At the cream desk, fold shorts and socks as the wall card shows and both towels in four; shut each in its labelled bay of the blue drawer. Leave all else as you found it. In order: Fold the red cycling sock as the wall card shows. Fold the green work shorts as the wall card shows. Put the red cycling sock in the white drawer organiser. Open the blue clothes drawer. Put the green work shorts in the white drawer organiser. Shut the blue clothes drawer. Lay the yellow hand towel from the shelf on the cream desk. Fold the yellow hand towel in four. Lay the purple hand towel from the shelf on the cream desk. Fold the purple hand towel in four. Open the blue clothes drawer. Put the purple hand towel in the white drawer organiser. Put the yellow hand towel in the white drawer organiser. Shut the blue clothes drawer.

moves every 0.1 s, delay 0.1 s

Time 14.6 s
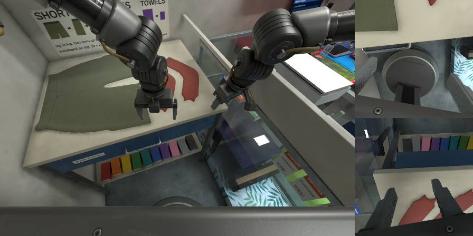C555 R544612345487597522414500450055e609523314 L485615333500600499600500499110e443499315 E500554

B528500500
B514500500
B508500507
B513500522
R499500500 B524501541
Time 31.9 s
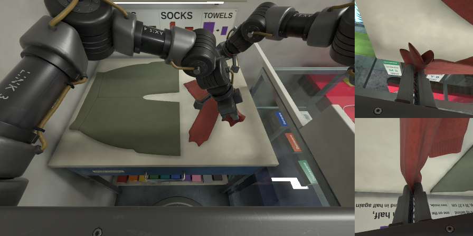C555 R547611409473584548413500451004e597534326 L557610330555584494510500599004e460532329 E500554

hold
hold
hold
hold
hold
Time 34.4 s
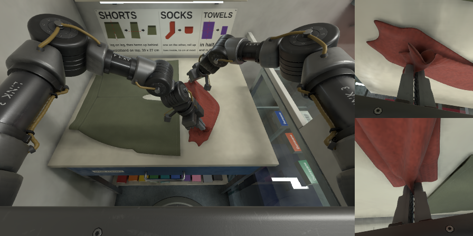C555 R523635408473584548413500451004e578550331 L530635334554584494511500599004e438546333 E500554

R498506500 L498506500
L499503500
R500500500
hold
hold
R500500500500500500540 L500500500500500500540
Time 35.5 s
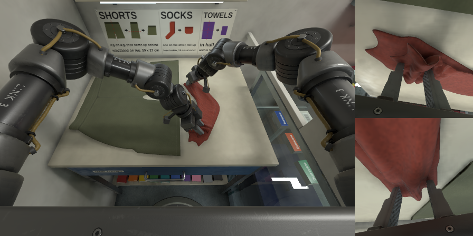C555 R522637408473584548413500451052e577552331 L529637334554584494511500599045e437548333 E500554

hold
hold
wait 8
R501494498 L498494500
R502488496 L495488500
R503484495 L494484500
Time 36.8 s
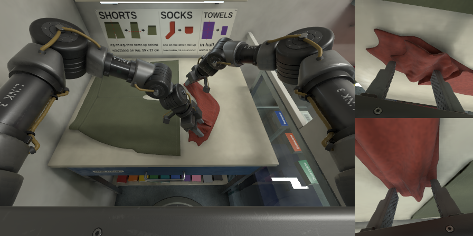C555 R523634407473584548413500451052e578550331 L528634334554584494511500599056e436546333 E500554

R503485494 L494485499
R503485495 L494485500
R505485494499499500500 L492485500500501500500
R510481489498498498500 L486483500501503503500
R516476483497497497500 L480480500503504507500
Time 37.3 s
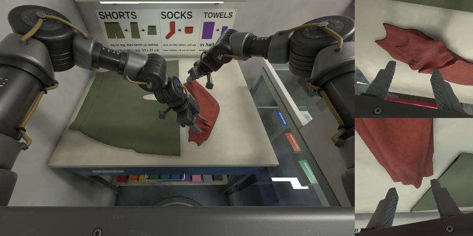C555 R526626403474585546414501449052e583544330 L523626333552585494513499599056e432540332 E500554

R522477478496497496500e521472493 L474482499503505509500
R526482476496497496500 L471486499503506510500
R528488476496497496500 L468491500503506510500
R529492476496496496500 L467493501503506510500
R530494476495496495500 L468496500503506509500
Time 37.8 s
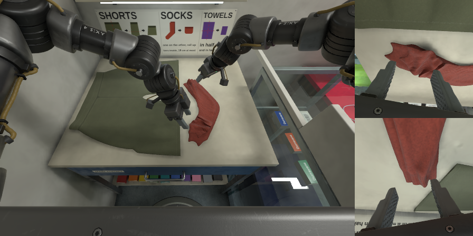C555 R537619393477589540417503445052e596533326 L510621334538592495522497598056e429527330 E500554

R531495475495496495500 L467496499503506509500
R530496475496497496500e523486488 L467497499503506509500e495480493
R530496475496497496500 L467496499503506510500e497480493
R530494475496497496500 L467496500503506510500e497481493
R529493476496497496500 L469495500503506509500
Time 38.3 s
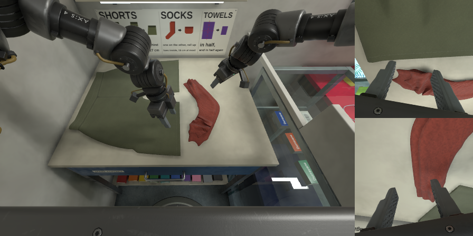C555 R552616380481593532420505440052e607526319 L494619334523597497533495594056e426517327 E500554

R519496484497498497500 L480497500502504506500
R507498494 L492498500
hold
hold
hold
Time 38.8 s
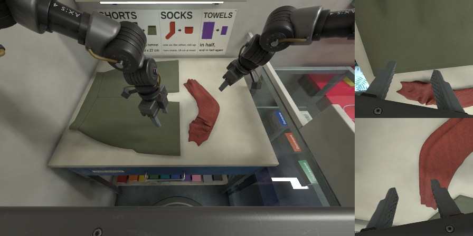C555 R557615376483594529421505438052e611525317 L488618334518598498536495593056e425515325 E500554

R492502486497495497518 L486499501502502504500
R484505472495490494500 L471499503503505509500
R478506465494487493500 L462498504503506511500
R479506465494488493500 L462498504503506511500
R479507465493488493500 L462498504503506511500
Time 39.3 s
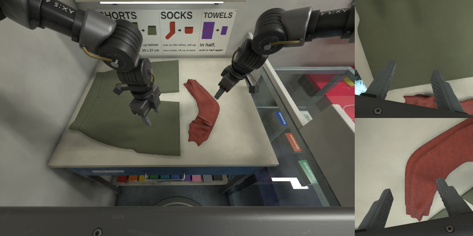C555 R549618362488598519434506425070e605523319 L474617336503600502544497590056e424511324 E500554

R480508465493488493500e474493508 L463498504503506511500
R479510466493488493500e470495509 L463498505504506511500e492499498
R478512468493488493500e469498510 L463499506504506511500e491501499
R480513472494490495500 L469500505503505508500e488506500
R482512477495491496500 L475500505502505505500e485507500
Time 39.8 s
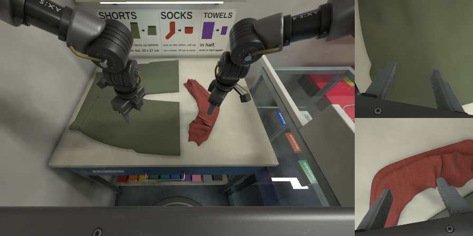C555 R539623348496600507449504414070e592522324 L458617338488599508552500585056e419510322 E500554

R484511479496493497500 L479500504502504504500e484506499
R484511480496493498500 L480499504502504503500
R485515482496493498500 L479500504502504503500
R488517486497494498500 L481499504502504503500e486504498
R492518491 L487500503501503502500
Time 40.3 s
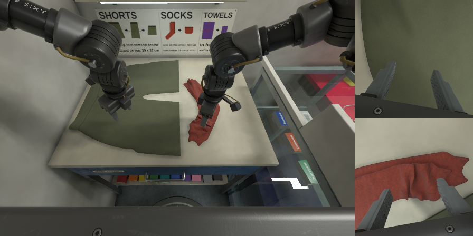C555 R532629339500600500459500409070e582526327 L448616341484598512558500581056e412512322 E500554

R497517496
R500515500
R502513501500499500500
R501508500
R500504500500500500500
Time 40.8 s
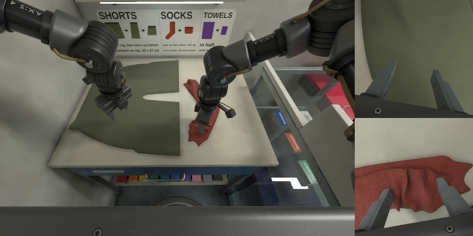C555 R531637338500600500461500408070e580531329 L446617341483598512559500580056e410513321 E500554

R499500500
hold
hold
hold
R500500500
R500501500
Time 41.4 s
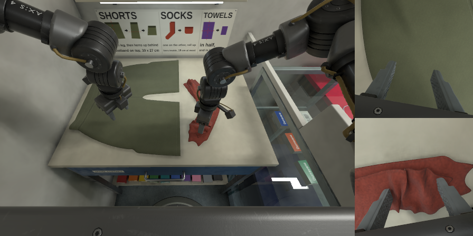C555 R531637338500600500461500408070e580531329 L446617341483598512559500580056e410513321 E500554

R500502500
R500503500
R500503500
R500503500
R500503500
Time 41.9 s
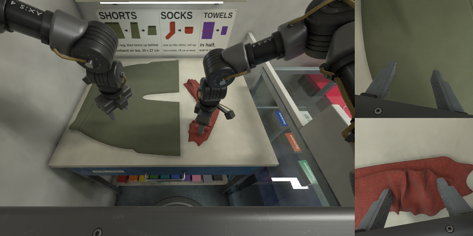C555 R531638338500600500461500408070e580532329 L446617341483598512559500580056e410513321 E500554

R500503500
R500503499
R500502499
R500503499
R500503500
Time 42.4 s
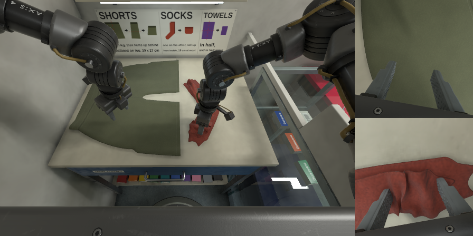C555 R531639338500600500461500408070e580533329 L446617341483598512559500580056e410513321 E500554

R500503500
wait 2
L500500501
R500502500500500500490
R500502500500500500490
R500502499499500500490
R500503499499500500490
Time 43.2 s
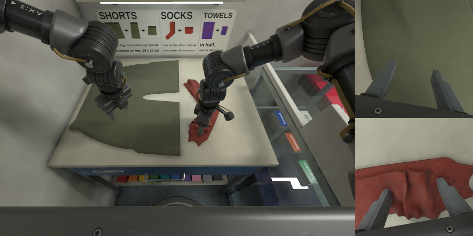C555 R531639338500600500461500408060e580534330 L446617341483598512559500580056e410513322 E500554

R501503500500500500490 L500500500
R501502500500500500490
R501502499500500500490
R500503499499500500490
R500503499499500500490
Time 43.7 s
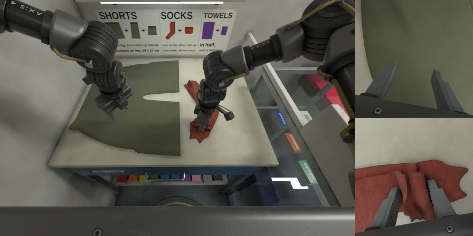C555 R531640338500600500461500408040e580534330 L446617341483598512559500580056e410513322 E500554

R500502500500500500490
R501503499500500500490
R501503499500500500490
R501502499499500500490
R500502500499500500490
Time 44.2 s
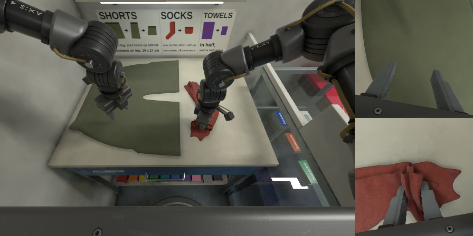C555 R531640338500600500460500408015e580534330 L446617341483598512559500580056e410513322 E500554

R500503500500500500494
R500503500500500500494
hold
hold
hold
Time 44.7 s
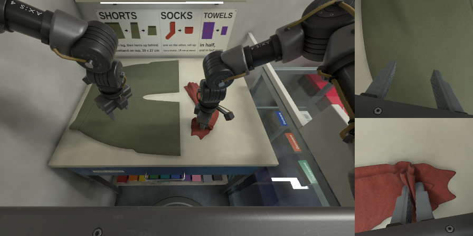C555 R531640338500600500460500408008e580534330 L446617341483598512559500580056e410513322 E500554

R501502499
hold
hold
hold
R500503499
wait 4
R500502500
hold
hold
R500503499
hold
hold
R501492501505500498500
R502483503510500496500
R502477504514500494500
R502476505514500494500
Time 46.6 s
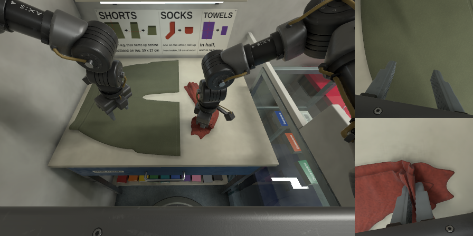C555 R532634339505599511461512409007e577529329 L446617341483598512559500580056e410513321 E500554

R502478506514500494500
R503481508515500494500
R504483509516500493500
R504483510516500493500e471484495
R504483509516500493500e468485494
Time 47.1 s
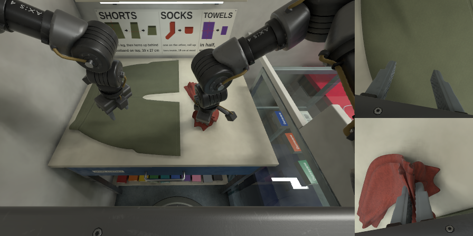C555 R533625343514593534463537415007e566520327 L446617341483598512559500580056e410513321 E500554

R504484509515500493500e469488494
R503490506e479494496
R501496503504500498500
hold
hold
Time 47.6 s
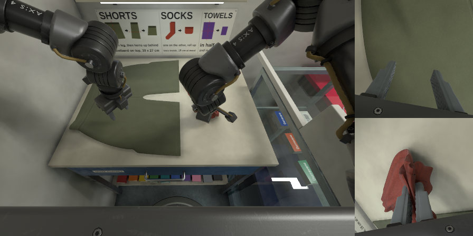C555 R534621346521585548467553422007e558517325 L446617341483598512559500580056e410513321 E500554

hold
R500500499
hold
hold
hold
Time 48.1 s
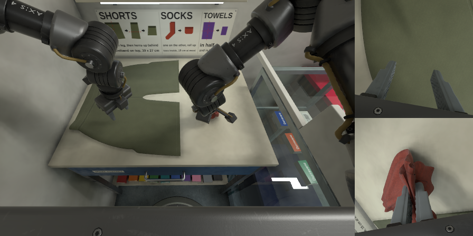C555 R534621346521585548467553422007e558517325 L446617341483598512559500580056e410513321 E500554

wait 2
R500505500
R500510501
R500513501
R500512500
R499511496
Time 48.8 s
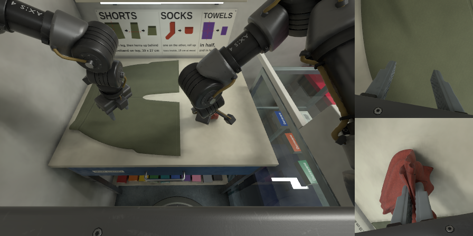C555 R534624346521585548467553422007e557521327 L446617341483598512559500580056e410513321 E500554

R498510494501500500500
R497510492
R496509491
R496508490
R496507489
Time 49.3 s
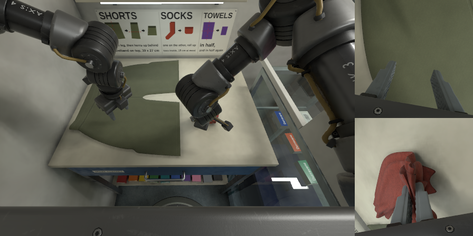C555 R533630342521585549466553422007e553525327 L446617341483598512559500580056e410513321 E500554

R496508489
R495508489
R495508488
R495507488
R495507487
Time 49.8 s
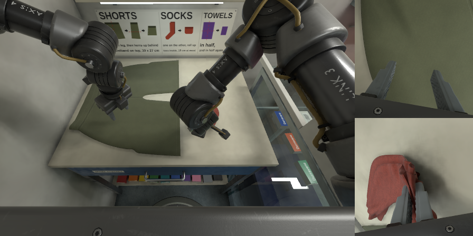C555 R530634336521585549467553422007e546529327 L446617341483598512559500580056e410513321 E500554

R495506487
R495506488
R495506489
R497504492
R499502496
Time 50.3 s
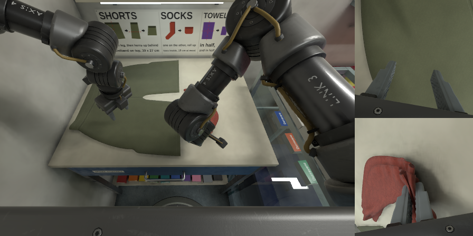C555 R528636331521585549467553422007e540533326 L446617341483598512559500580056e410513322 E500554

hold
hold
hold
R500498500500500500525
R500496500e500493499
R500495500
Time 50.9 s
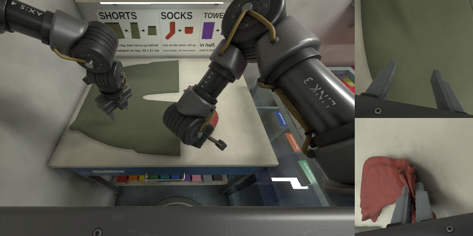C555 R528636331521585549467553422009e540532326 L446617341483598512559500580056e410513321 E500554

R500496500
R499496499
R499497498
hold
hold
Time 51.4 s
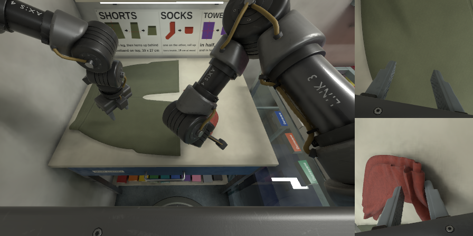C555 R528634330521585549466553422032e539530325 L446617341483598512559500580056e410513321 E500554

R500500499499500500500
hold
hold
hold
hold
R499494497498500501500
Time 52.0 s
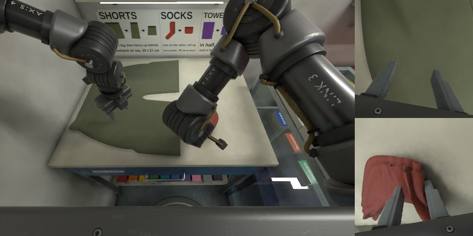C555 R528634330521585548467552422032e540530325 L446617341483598512559500580056e410513321 E500554

R497489494496500502500
R497486493494500503500
R496486492494500503500
R497486493494500503500
R499485493494500502500
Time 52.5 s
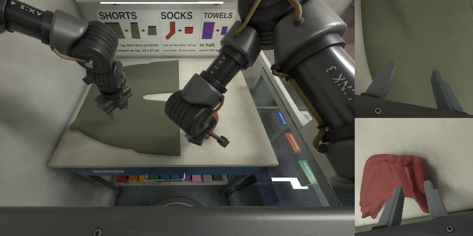C555 R526629327518589542465545418032e546523326 L446617341483598512559500580056e410513321 E500554

R508483495493498503500
R518481498491496503500
R527485503491494503500
R531491507491494503500
R532496509491494503500e565498496
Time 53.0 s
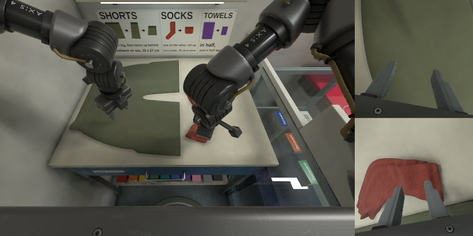C555 R535621327510595529469531410032e570517326 L446617341483598512559500580056e410513322 E500554

R532497511490494502500
R532498511491494502500
R532499511491494503500
R533498510491494503500
R530497509491494503500
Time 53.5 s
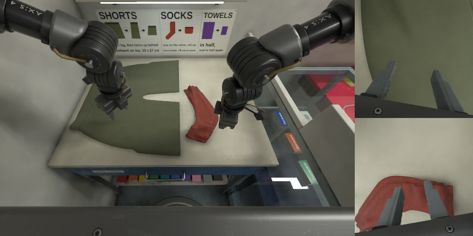C555 R551620332503599514477514404032e600518320 L446617341483598512559500580056e410513321 E500554

R520497506
hold
hold
hold
hold
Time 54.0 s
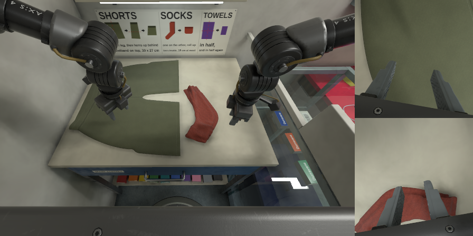C555 R556619333501600509480509402032e607519317 L446617341483598512559500580056e410513321 E500554

R488504505498503500534
R476507509496506501500e475504512
R467508512495507501500
R467506512495507501500
R468507512495507501500
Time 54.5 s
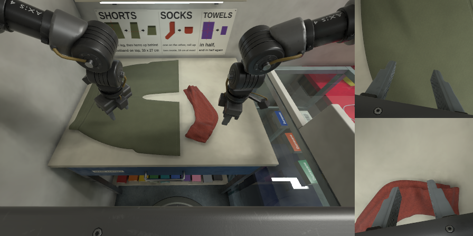C555 R547621337501600504473504404056e596521322 L446617341483598512559500580056e410512321 E500554

R470510511495508501500
R474515510496508502500
R477520508496507502500
R486519505498504501500
R494515502499502500500
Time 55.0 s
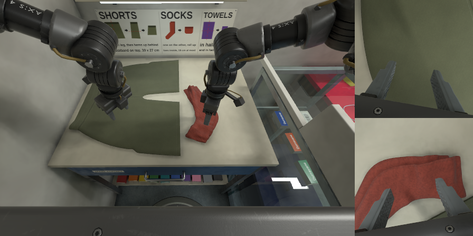C555 R533629342499600496461495408066e585529328 L446617341483598512559500580056e410512321 E500554

R500513500
R501513499e498507502
R501513500e497507502
R500511500e497507502
R500508500e500505501
